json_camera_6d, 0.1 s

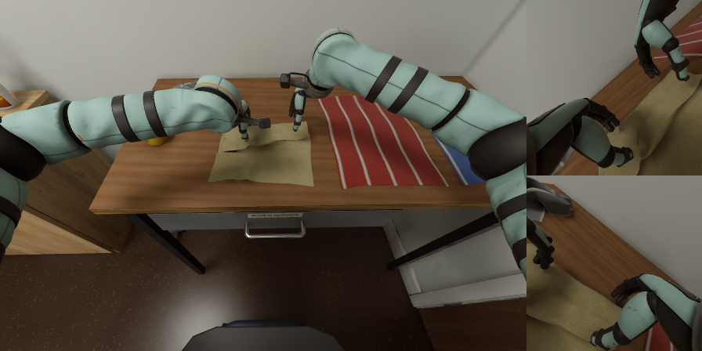R 83 -148 547, -17 71 68, 0 -69 72, 57, tips 12 5 105, 18 74 105, 3 74 105. L -44 -118 534, 13 47 87, 1 88 -47, 37, tips 12 -15 104, 18 -64 105, 3 -64 105. Base. Head 0 39. Camera 525, 0 -59 -81
{"right": {"position": [0.083, -0.148, 0.547], "rotation": [-0.985, -0.124, -0.116, 0.003, -0.694, 0.720], "gripper": 0.057, "thumb": [0.012, 0.005, 0.105], "index": [0.018, 0.074, 0.105], "middle": [0.003, 0.074, 0.105]}, "left": {"position": [-0.044, -0.118, 0.534], "rotation": [0.991, -0.068, -0.116, 0.005, 0.882, -0.471], "gripper": 0.037, "thumb": [0.012, -0.015, 0.104], "index": [0.018, -0.064, 0.105], "middle": [0.003, -0.064, 0.105]}, "base": [0.000, 0.000, 0.000], "head": [-0.002, 0.680]}

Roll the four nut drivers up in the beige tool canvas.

{"right": {"position": [0.083, -0.148, 0.547], "rotation": [-0.985, -0.124, -0.116, 0.003, -0.694, 0.720], "gripper": 0.057, "thumb": [0.012, 0.005, 0.105], "index": [0.018, 0.074, 0.105], "middle": [0.004, 0.074, 0.105]}, "left": {"position": [-0.044, -0.128, 0.539], "rotation": [0.990, -0.080, -0.112, 0.005, 0.835, -0.550], "gripper": 0.042, "thumb": [0.012, -0.010, 0.104], "index": [0.018, -0.068, 0.105], "middle": [0.003, -0.068, 0.105]}, "base": [0.000, 0.000, 0.000], "head": [-0.003, 0.680]}
